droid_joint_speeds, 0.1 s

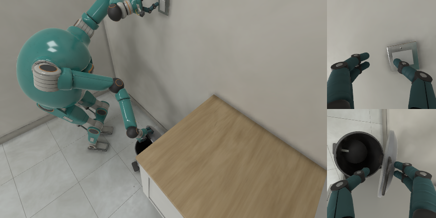R joints 100 -12 125 88 145 78 57, 546 -226 547, 34 40 -85, 60 60 52, 54, tips 0 -36 145, 12 36 147, -12 36 147. L joints 158 64 -94 122 -152 115 -104, 555 187 1290, 85 48 22, 3 37 -93, 54, tips 0 36 145, 12 -35 147, -12 -35 147. Torso joints 354. Camera 604 -762 1531, 4 63 -78, 100 3 8

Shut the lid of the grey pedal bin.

[-0.50, 0.24, 0.17, -0.20, 0.46, 0.27, -0.62, 0.57, 0.000, 0.000, 0.000, 0.000, 0.000, 0.000, 0.000, 0.000, 0.000, 0.23, -0.08, -0.44, -0.03, -0.11, -0.01, 0.08, 0.57, 0.000, 0.000, 0.000, 0.000, 0.000, 0.000, 0.000, 0.000, 0.000, -0.004]
